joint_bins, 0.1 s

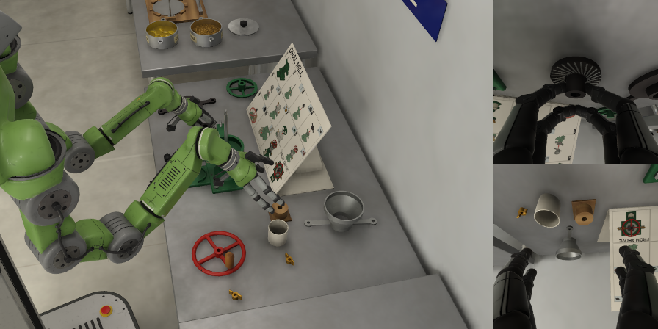R joints -13 -4 47 83 11 -104 -32, 635 -162 165, 66 -22 -72, 32 95 1, 126, tips 19 -74 147, 18 75 147, -18 74 146, -18 -74 146. L joints 9 5 20 87 28 -86 -69, 649 277 39, 63 5 -78, -8 100 0, 21, tips 18 18 146, 18 -19 146, -18 -5 140, -18 5 140. Torso joints 677. Base. Camera 86 -1045 1290, 33 62 -71, 89 -47 1

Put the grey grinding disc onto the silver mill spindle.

130 132 126 123 125 131 130 255 128 128 128 128 128 128 128 128 128 128 128 128 128 128 128 128 128 128 128 12 128 128 128 128 128 128 128 128 128 128 128 128 128 128 128 128
